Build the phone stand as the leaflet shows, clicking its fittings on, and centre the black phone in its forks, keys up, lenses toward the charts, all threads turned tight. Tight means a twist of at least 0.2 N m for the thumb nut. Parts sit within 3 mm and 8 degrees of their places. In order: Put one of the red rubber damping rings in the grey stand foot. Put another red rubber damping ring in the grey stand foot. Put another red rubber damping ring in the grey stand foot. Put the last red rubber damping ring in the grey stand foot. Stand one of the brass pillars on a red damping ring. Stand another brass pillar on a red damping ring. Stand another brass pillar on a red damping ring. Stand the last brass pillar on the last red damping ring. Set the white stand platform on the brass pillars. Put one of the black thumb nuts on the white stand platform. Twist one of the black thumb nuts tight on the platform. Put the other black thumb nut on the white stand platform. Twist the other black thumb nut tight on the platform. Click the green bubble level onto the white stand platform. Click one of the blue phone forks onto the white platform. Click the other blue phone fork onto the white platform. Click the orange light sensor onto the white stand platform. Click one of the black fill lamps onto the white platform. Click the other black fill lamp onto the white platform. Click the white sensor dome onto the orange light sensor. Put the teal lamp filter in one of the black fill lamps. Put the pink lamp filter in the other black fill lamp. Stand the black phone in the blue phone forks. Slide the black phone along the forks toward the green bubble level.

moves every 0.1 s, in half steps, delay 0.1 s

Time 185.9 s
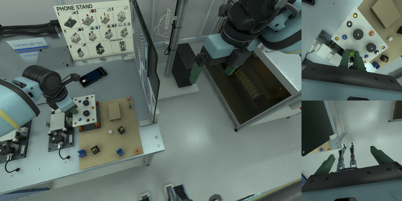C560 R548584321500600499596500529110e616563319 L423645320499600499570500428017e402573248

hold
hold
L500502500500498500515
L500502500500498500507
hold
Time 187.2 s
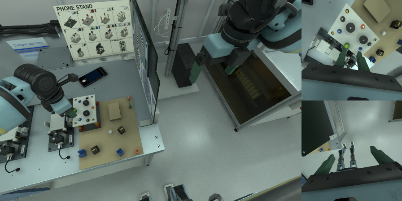C560 R548584322500600499596501529110e616563319 L425638309499600500564500423032e397569239

L533502375500530500500e464496412
L534506377498530501500e469498415
L529524397498526501500e481508435
L522552420498520499500e487520452
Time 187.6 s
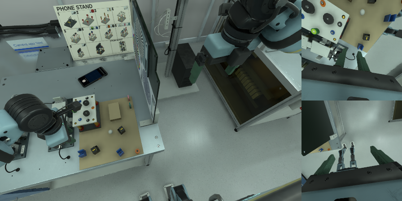C560 R548584321500600499596501529110e616563319 L432640284499600500546501411032e391570222

L513572455499512498500e494524479
L504584482
L501562498
L501530502
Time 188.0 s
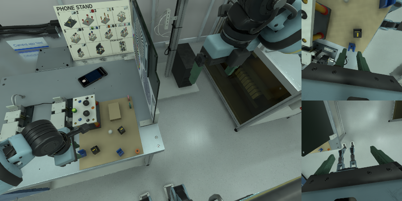C560 R547584322500600499596500529110e616563319 L434655279500600500541500409032e390575220

L499514498
hold
L500500500
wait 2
L501504502
